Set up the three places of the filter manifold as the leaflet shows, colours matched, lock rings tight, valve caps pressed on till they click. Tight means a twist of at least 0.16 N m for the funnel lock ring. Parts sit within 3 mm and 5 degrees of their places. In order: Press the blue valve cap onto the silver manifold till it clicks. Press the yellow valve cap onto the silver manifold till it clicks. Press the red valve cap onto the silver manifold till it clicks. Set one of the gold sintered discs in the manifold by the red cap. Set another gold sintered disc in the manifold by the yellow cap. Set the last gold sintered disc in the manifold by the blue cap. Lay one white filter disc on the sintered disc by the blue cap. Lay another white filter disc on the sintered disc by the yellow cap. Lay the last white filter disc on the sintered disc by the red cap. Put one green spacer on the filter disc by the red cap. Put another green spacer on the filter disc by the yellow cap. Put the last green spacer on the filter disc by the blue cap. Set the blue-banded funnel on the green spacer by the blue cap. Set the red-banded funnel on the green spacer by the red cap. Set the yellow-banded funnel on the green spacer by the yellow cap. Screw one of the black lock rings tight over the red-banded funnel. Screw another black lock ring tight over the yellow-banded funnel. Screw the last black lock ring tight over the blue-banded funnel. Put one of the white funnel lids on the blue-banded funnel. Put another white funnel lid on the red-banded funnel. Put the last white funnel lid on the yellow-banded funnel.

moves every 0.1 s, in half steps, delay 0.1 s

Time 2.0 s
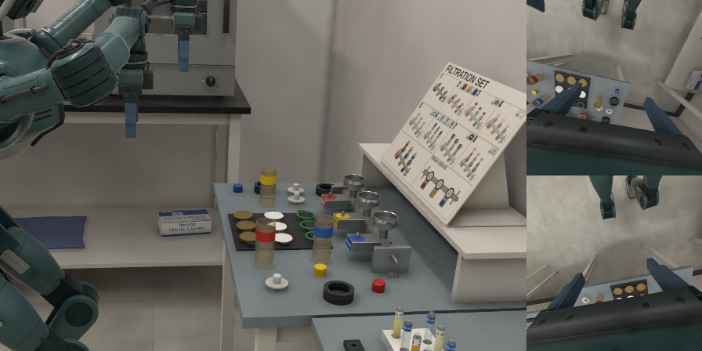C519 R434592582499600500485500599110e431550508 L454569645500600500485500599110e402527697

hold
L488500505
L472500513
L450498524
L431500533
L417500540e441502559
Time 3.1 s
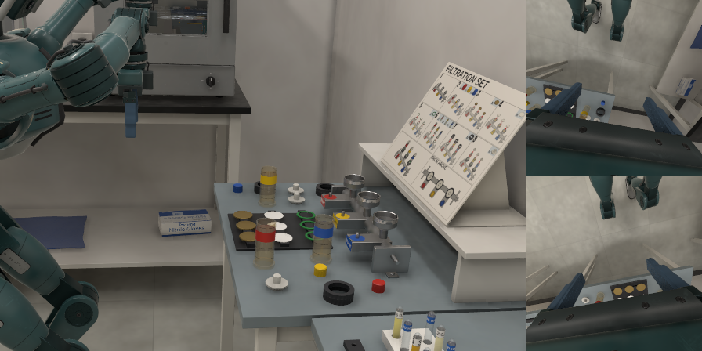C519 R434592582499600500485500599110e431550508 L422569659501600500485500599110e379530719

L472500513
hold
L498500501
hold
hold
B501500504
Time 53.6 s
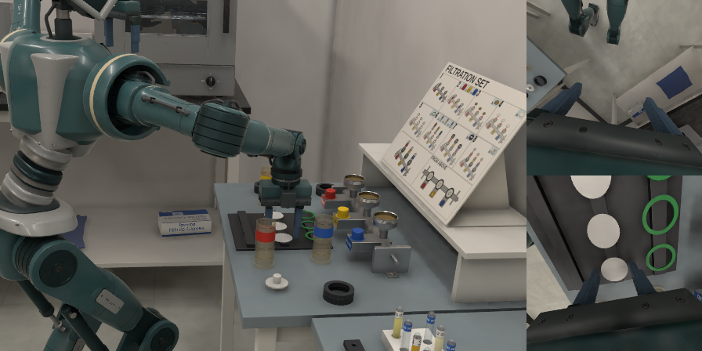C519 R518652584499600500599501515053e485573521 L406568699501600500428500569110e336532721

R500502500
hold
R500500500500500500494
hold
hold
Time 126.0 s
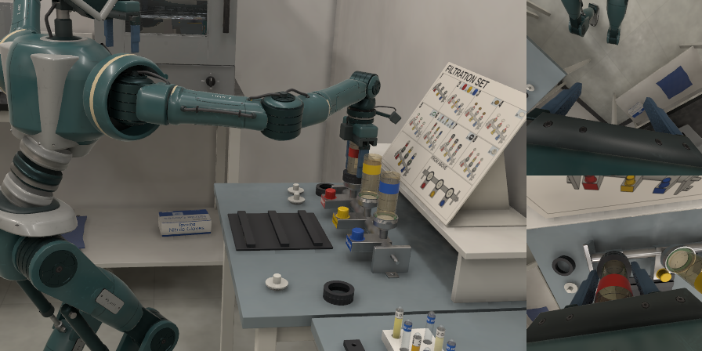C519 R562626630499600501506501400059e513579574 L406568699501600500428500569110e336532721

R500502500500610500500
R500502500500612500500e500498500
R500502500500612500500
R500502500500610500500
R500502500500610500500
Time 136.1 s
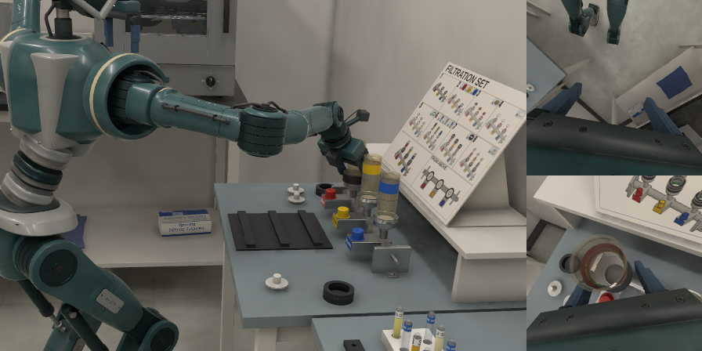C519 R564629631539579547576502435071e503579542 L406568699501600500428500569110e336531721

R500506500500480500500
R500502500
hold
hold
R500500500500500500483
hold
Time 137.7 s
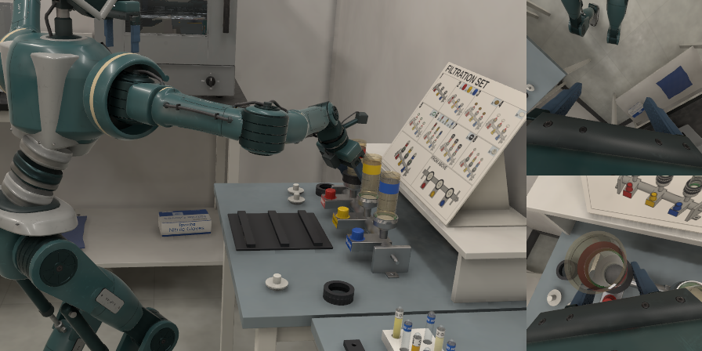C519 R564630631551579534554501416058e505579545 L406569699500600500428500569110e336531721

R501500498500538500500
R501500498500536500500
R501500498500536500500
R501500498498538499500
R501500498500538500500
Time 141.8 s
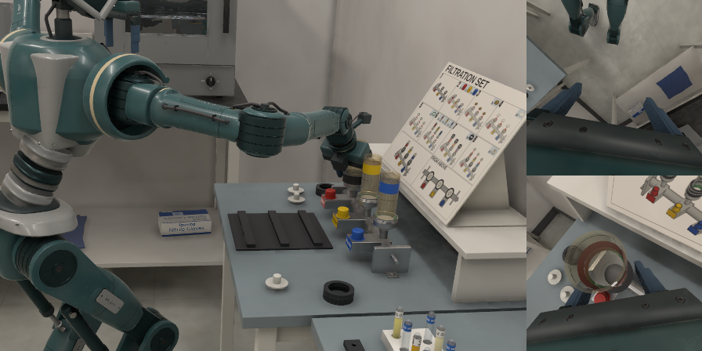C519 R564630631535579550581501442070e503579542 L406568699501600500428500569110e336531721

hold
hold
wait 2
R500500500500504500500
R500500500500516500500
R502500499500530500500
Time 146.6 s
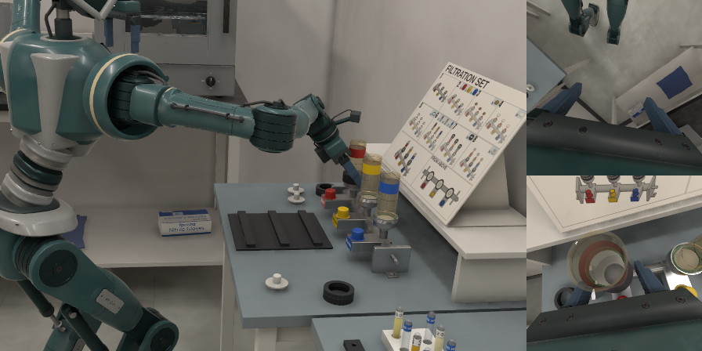C519 R564630630560579508513500401070e509580554 L406569699501600500428500569110e336531721

hold
hold
hold
hold
R500500500500510500500
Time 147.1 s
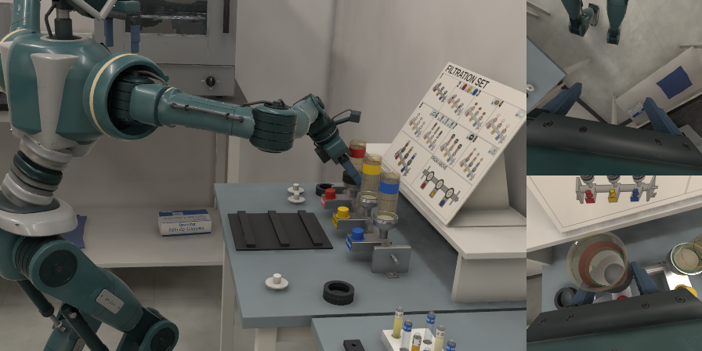C519 R564630630560579508513500401058e509580554 L406568699501600500428500569110e336531721

R501500498500522500500
R501500498502532501500
R499502498500538500500
R496502499499538502500
R499502498499538502500e510500540
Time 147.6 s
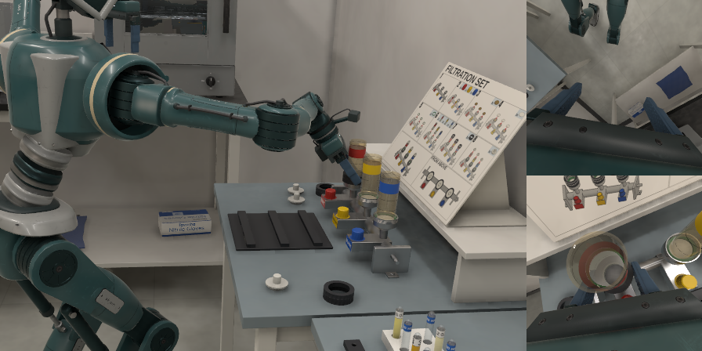C519 R564630630560579494490500401059e511581561 L406568699501600500428500569110e336531721

R501502498500538500500
R498502499500536500500
R496502499500536500500
R498500499500538500500
R501500498500530500500
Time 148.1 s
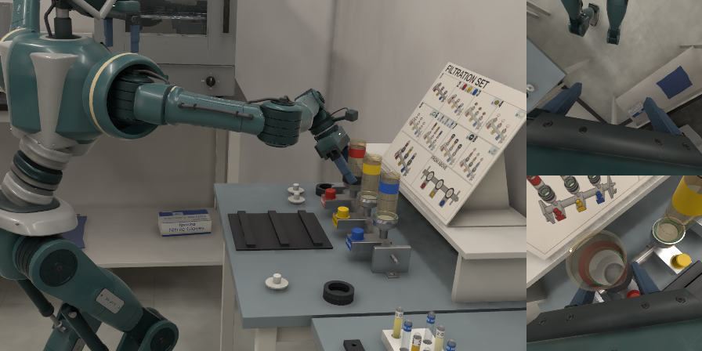C519 R564630629556580476461500408060e512582570 L405569699501600500428500569110e336531721

hold
hold
R502500499500506500513
hold
hold
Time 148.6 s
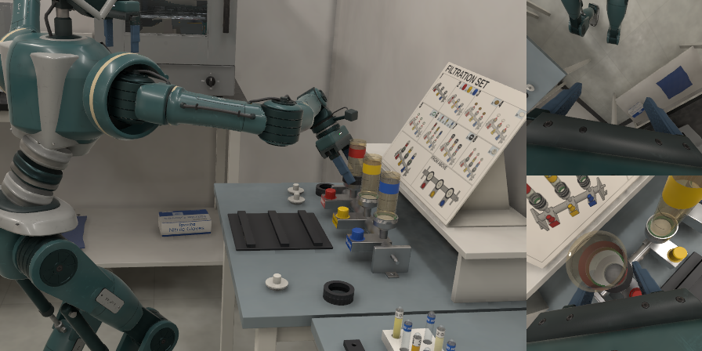C519 R564630629554580473455500411071e513582572 L406568699501600500428500569110e336531721

hold
hold
R493490504
R481474509
R464450519
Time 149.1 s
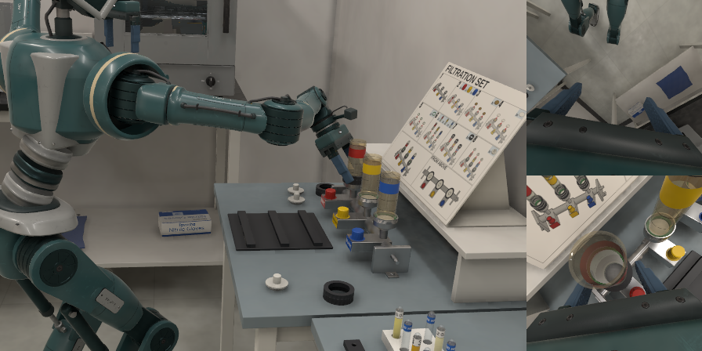C519 R562628630554580472454500411072e513581573 L406568699500600500428500569110e336531721

R451430526500498500503e503470511
R449426536502482507500
R452434547506458516503
R461452560506440522500
R474476574503432526504
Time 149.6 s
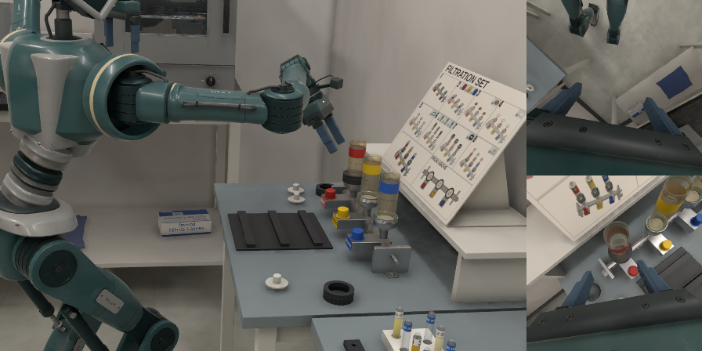C519 R550611641551585490480500402078e513575573 L406568699501600500428500569110e336531721

R486504581500426529500
R498530578498424531500
R504550569494422529500
R509562560488422528500
R510572548485422525500
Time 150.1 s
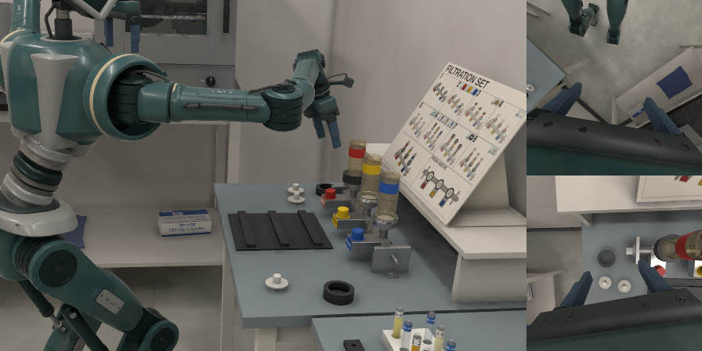C519 R549619661523596513549500413082e513577583 L406568699501600500428500569110e336531721

R509576536482422522500
R506580524478422519500
R504578516477426517500
R504570509480444511500
R503554503488466505500
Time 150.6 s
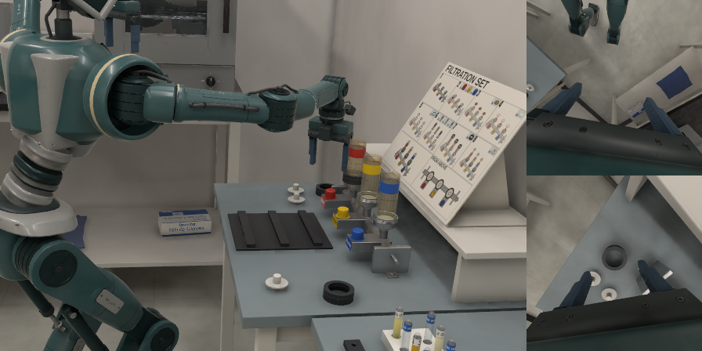C519 R550639668499600503592502461082e510583603 L406569699501600500428500569110e336531721

R502534499496484501500
R502514499
hold
hold
R500502500
R500516500
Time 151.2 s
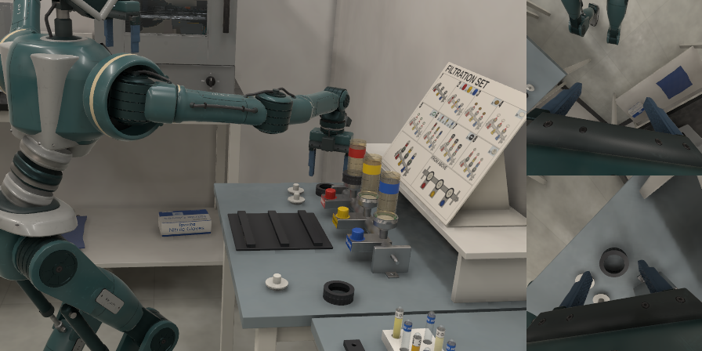C519 R550644668499600501595502467082e509585605 L406568699501600500428500569110e336531721

R500530500
R500534500
R500528500500500500474
R500516500
R500508500
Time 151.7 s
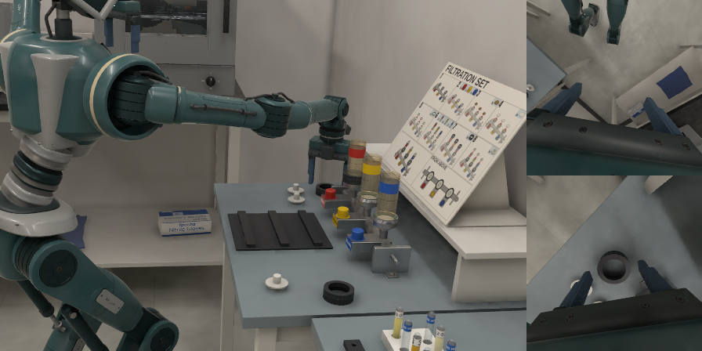C519 R550650668499600501594502467073e508588606 L406568699501600500428500569110e336531721

hold
hold
R501480498500498500500
R499454498500494500497
R501428496500478500500
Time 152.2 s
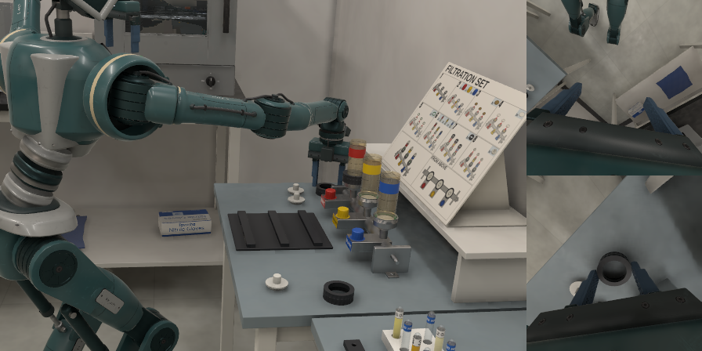C519 R550648667499600501595502468059e509586605 L406569699500600500428500569110e336531721

R502412492500460500500
R505402483500442500500
R505398474500430500500
R507400465500426500500
R509404459500422500500
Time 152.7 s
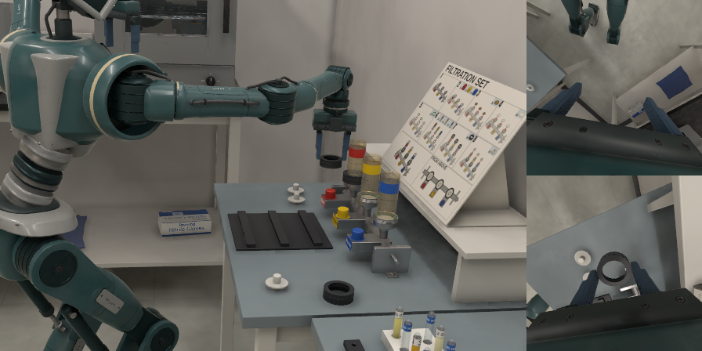C519 R551623663499600501599501516059e511575599 L406569699500600500428500569110e336531721

R512412449499422502500
R517416438498422501500
R517424430498422499500
R518432424500422500500
R521440415500422500500
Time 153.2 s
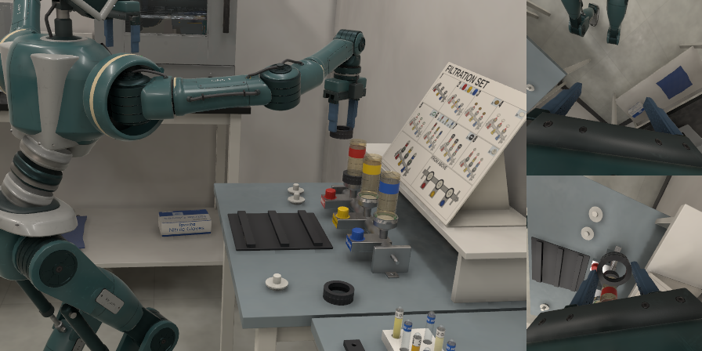C519 R555601647499600501563500577059e513566587 L406569699500600500428500569110e336531721

R522448411500422500500
R521460406499424502500
R522470404498424501500
R525480401498422499500
R525492399500424500500
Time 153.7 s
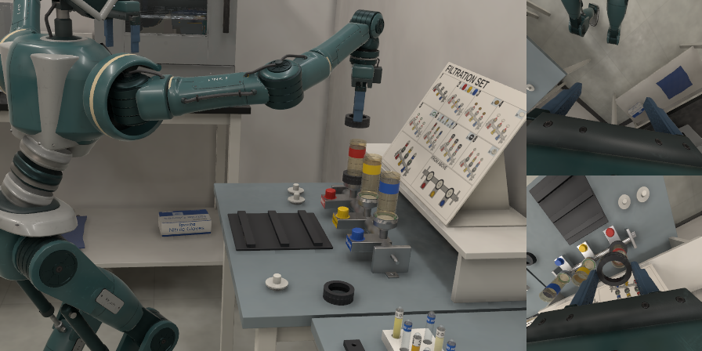C519 R561589622499600501497499600059e512563572 L406569699501600500428500569110e336531721

R524510403500432500500
R521524415500446500500
R514530442498466499500
R508532469498486499500
R503522490500496500500
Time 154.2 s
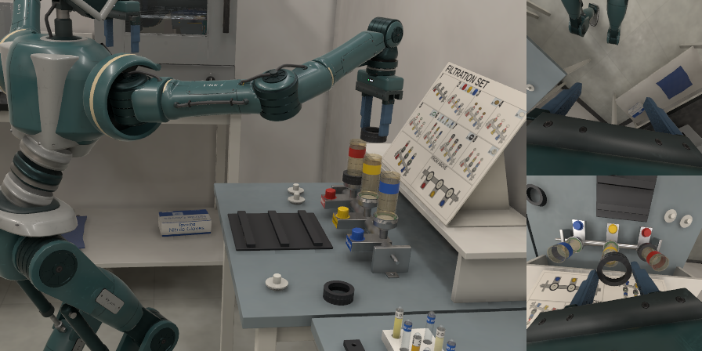C519 R566594601499600501451499587059e510566559 L406568699501600500428500569110e336531721

hold
hold
hold
R500514500
R500530500498500499500
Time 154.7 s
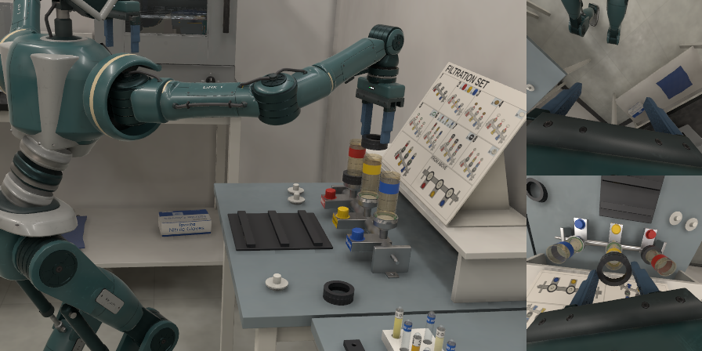C519 R567596601499600502450498587059e510567559 L406568699501600500428500569110e336531721

R501536498
R500532500
R500526500
R500520500
R500518500
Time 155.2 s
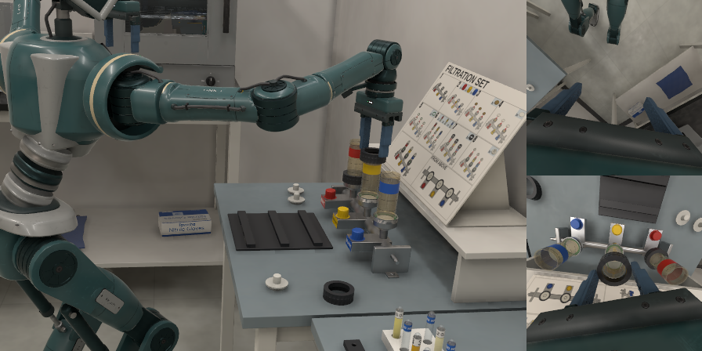C519 R567605601499600501451499587059e509570557 L406568699501600500428500569110e336531721

R500522500
R500538500
R500556500
R500564500
R500566500
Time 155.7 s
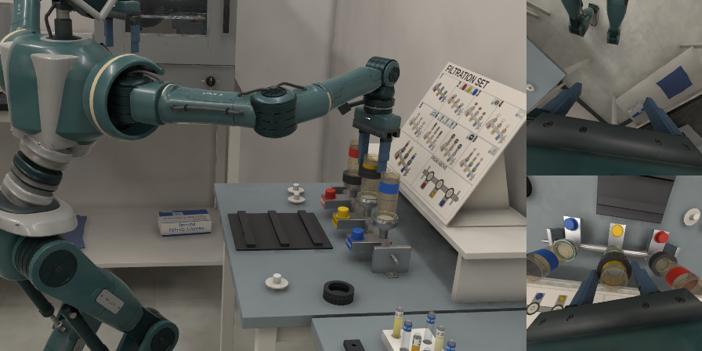C519 R567616601499600500451499587059e509574554 L406568699501600500428500569110e336531721

R502552501
R502536501
R502522501
R500514500
hold
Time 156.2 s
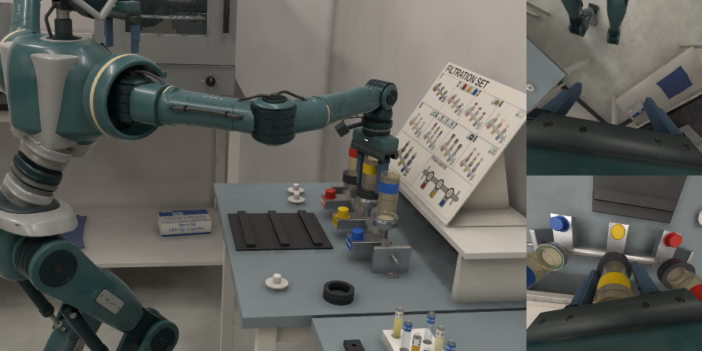C519 R567626601499600501451499587059e509576554 L406568699501600500428500569110e336531721

hold
R500500500500528500500e501494498
R500500500500560500500
R500500500500586500500
R500500500500602500500
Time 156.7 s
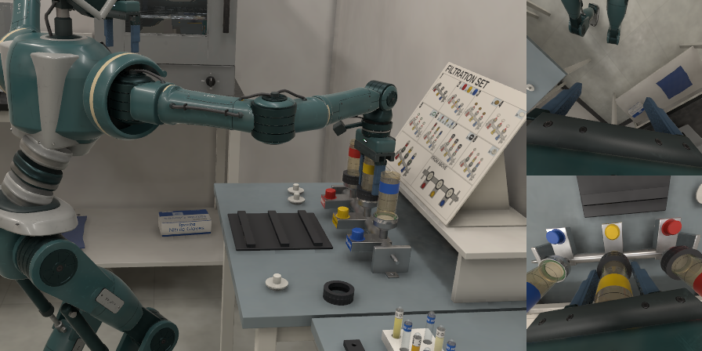C519 R567626601499600501487499599059e509576554 L406569699501600500428500569110e336531721

R500500500500610500500
R500500500501610498500
R500500500501610498500
R500500500500612500500e502496499
R500500500502612501500
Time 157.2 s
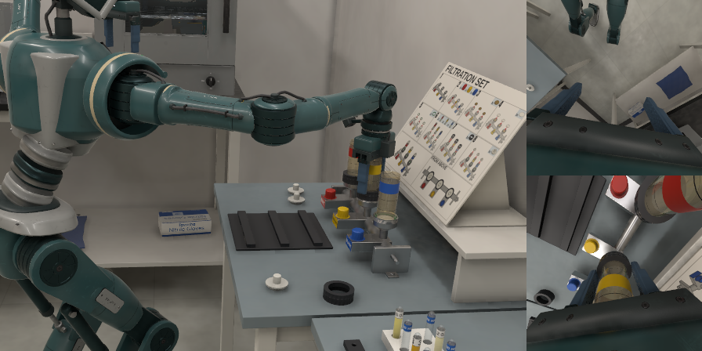C519 R567626601499600501578500563059e509576554 L406569699501600500428500569110e336531721

R500500500501612498500
R500500500500612500500
R500500500500612500500
R500500500501610498500
R500500500500610500500
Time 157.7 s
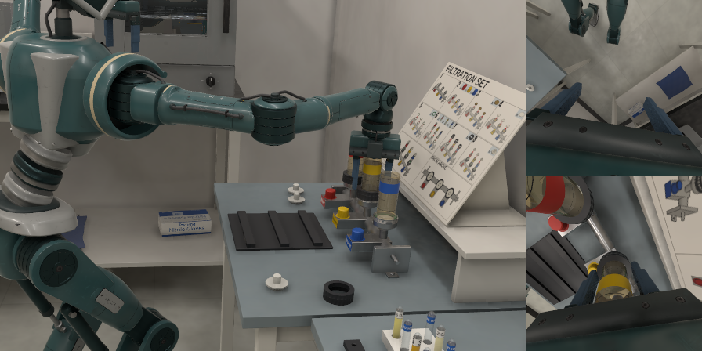C519 R567626601499600501594501466059e509576554 L406568699500600500428500569110e336531721

R500500500500612500500e501496498
R500500500500610500500
R500500500500610500500
R498500499500610500500
R498500499500612500500
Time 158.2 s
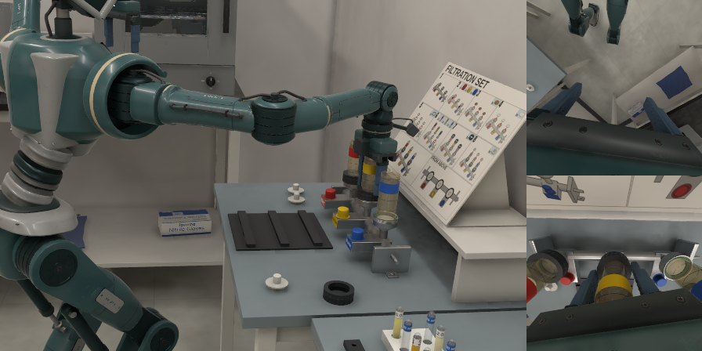C519 R567626601499600501519501402059e509576554 L406569699500600500428500569110e336531721

R500500500500612500500
R500500500500610500500
R500500500500610500500e501496498
R500500500500610500500
R500500500500612500500
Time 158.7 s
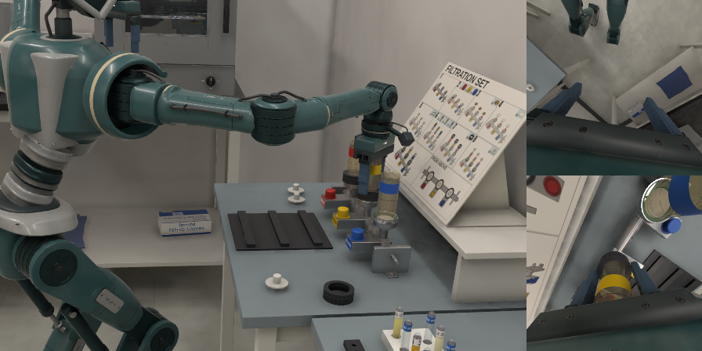C519 R567626601499600501426500433059e509576554 L406568699501600500428500569110e336531721

R500500500500612500500
R500500500500612500500
R500500500500610500500
R500500500500608500500
R500500500500594500500e501496498
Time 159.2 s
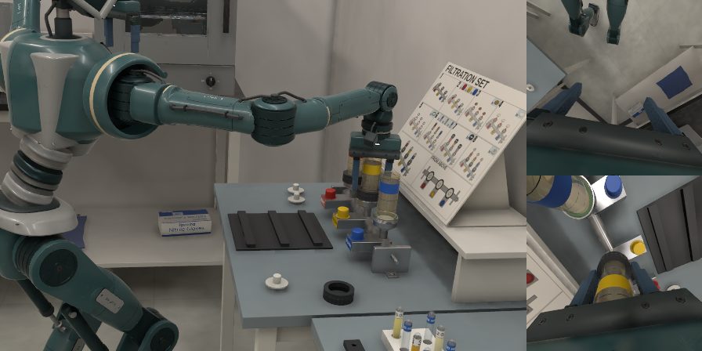C519 R567626601499600501404499528059e509577554 L406568699501600500428500569110e336531721

R500500500500574500500
R500500500500542500500
R500500500500514500500
hold
hold
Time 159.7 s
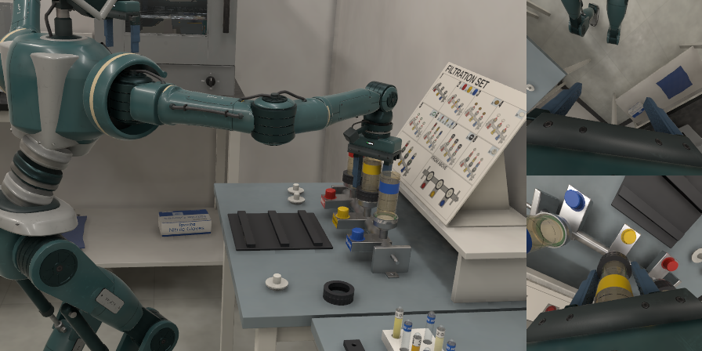C519 R567626601499600501420499559059e509576554 L406568699501600500428500569110e336531721

R500500500500502500508
hold
hold
hold
R500500500500482500500
R500500500500454500500
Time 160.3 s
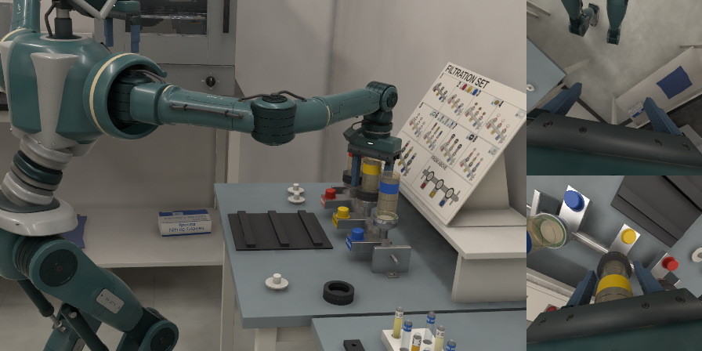C519 R567626601499600501419499559067e509576554 L406568699501600500428500569110e336531721

R500500500500426500500
R500500500500404500500
R500500500500394500500
R500500500500392500500
R500500500500388500500
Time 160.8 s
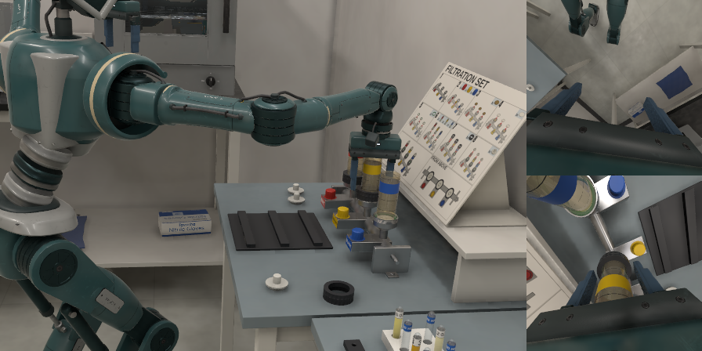C519 R567626601499600501401499484067e509576554 L406568699501600500428500569110e336531721

R500500500500388500500e502494499
R500500500500390500500
R500500500500390500500
R500500500500390500500
R500500500500388500500
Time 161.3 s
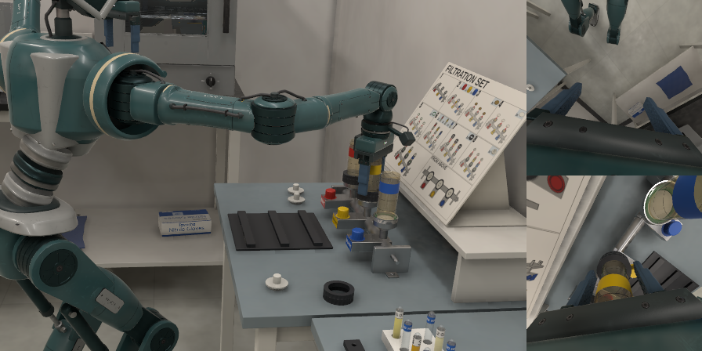C519 R567626601499600501462500407067e509576554 L406568699501600500428500569110e336531721

R500498500500388500500
R500500500500388500500
R500500500500388500500
R500500500500390500500
R500500500500390500500
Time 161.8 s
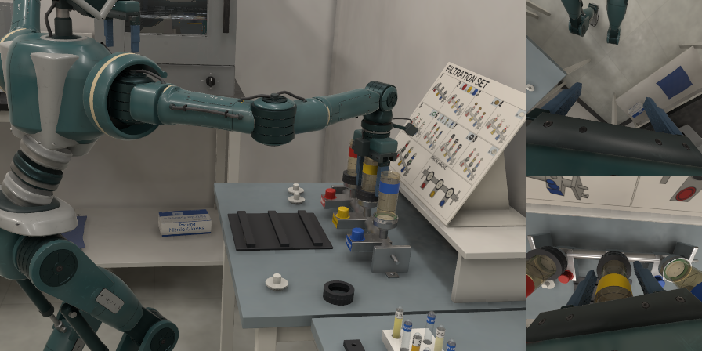C519 R567626601499600501561501421067e509576554 L406568699500600500428500569110e336531721

R500500500500390500500e502494501
R500500500500388500500
R500498500500390500500
R500500500500388500500
R500500500500390500500
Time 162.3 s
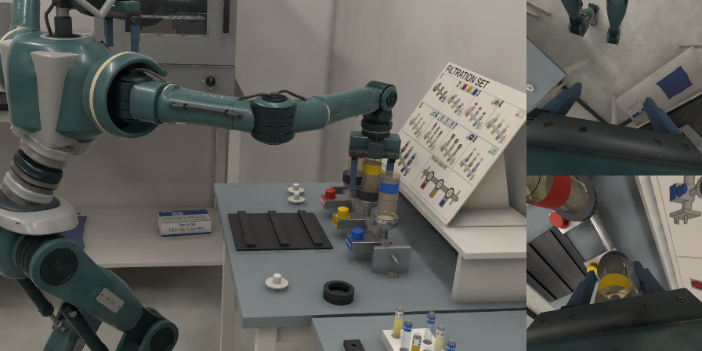C519 R567626601499600501599501511067e509576554 L406569699500600500428500569110e336531721

R500500500500390500500
R500500500500390500500
R500500500500388500500
R500500500498388499500
R500500500498390499500
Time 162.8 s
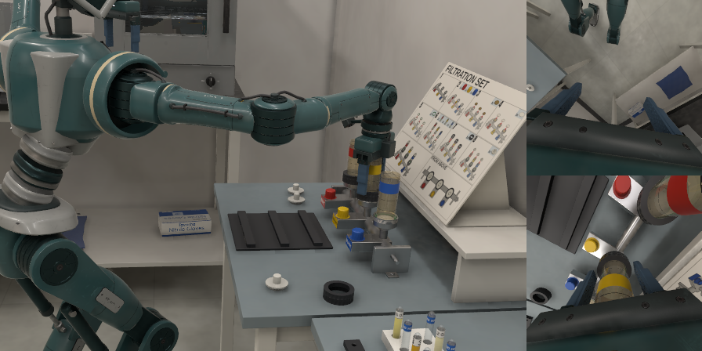C519 R567626601499600501541499591067e509576553 L406569699501600500428500569110e336531721

R500500500499390502500
R500500500499398502500e502494501
R499498502500414500500
R500498500500440500500
R500500500500470500500
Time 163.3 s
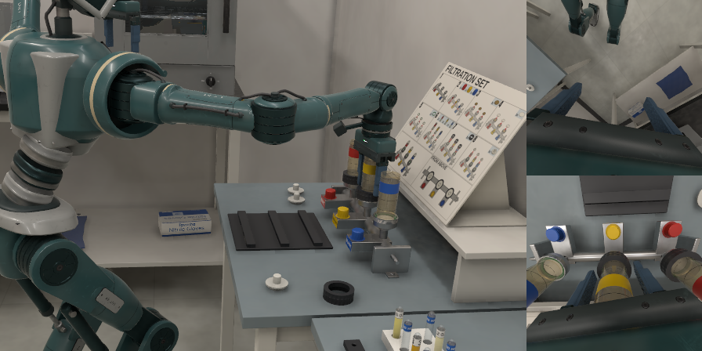C519 R567626601499600501455499589067e509576554 L406569699501600500428500569110e336531721

hold
hold
hold
R501500498500502500489
hold
R500500500500500500500
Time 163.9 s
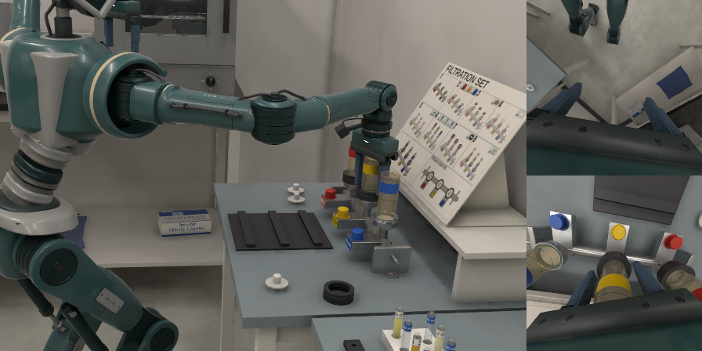C519 R567626601499600501449499586059e509576554 L406568699501600500428500569110e336531721

hold
R500500500500516500500
R500500500500544500500
R500500500500574500500
R500500500500596500500
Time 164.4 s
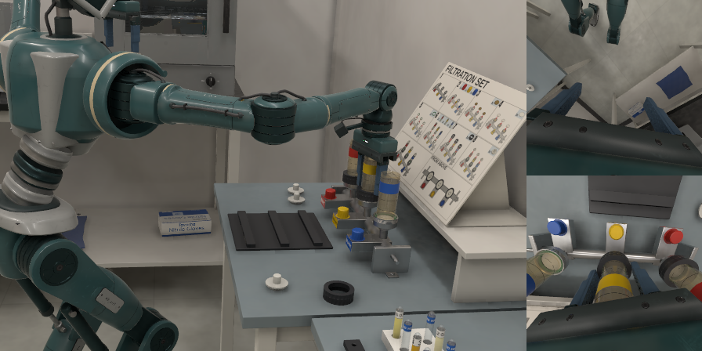C519 R567626601499600501468499595059e509576554 L406568699500600500428500569110e336531721

R500500500500608500500
R500500500500612500500
R500500500500612500500
R500500500500610500500e501494498
R500500500500610500500
